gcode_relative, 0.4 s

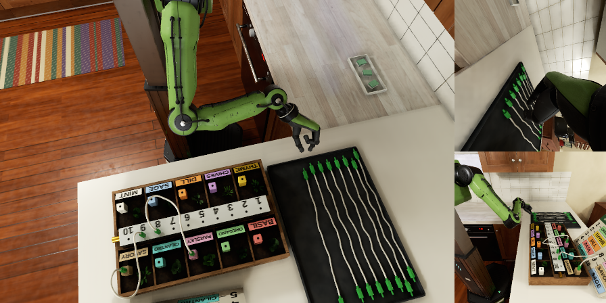R 451 -426 1027, 11 -63 -77, 99 15 1, 4, tips 15 33 123, 16 61 125, 7 43 74, -10 40 66. Base. Camera 217 -874 1934, -3 43 -90, 100 3 -2

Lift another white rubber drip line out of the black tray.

G91 G1 X11.3 Y-57.6 Z-52.9 A0.0 B-1.6 C-0.2 S0.0
M100 (thumb) 0.3 2.4 -0.4
M100 (index) 0.4 -1.7 -0.5
M100 (middle) 0.0 -0.1 -1.0
M100 (ring) 0.0 0.5 -0.5
